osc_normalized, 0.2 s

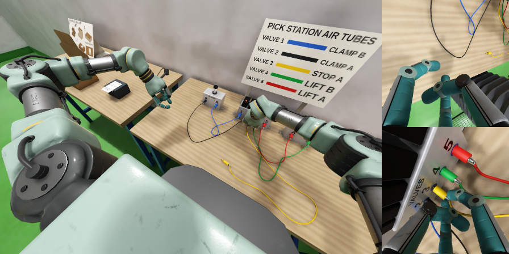R 669 8 51, 49 1 -87, -87 0 -49, 17, tips 0 28 102, 10 6 147, -8 6 146. L 443 394 177, 21 -46 -86, 36 -78 50, 28, tips 0 -28 103, 17 -9 146, -16 -9 146. Base. Head 33 52. Camera 87 44 608, 52 33 -79, 54 -84 0

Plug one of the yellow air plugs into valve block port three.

[0.033, -0.002, 0.003, -0.012, 0.001, -0.001, 0.95, 0.000, -0.006, -0.012, -0.002, -0.006, -0.005, 0.000, 0.000, 0.000, 0.000, 0.000, 0.000, 0.000, 0.000, 0.000, 0.60, 0.000, 0.000, 0.000, 0.000, 0.000, 0.000, 0.000, 0.000, 0.000, -0.002, 0.000, 0.000, 0.000, 0.000]
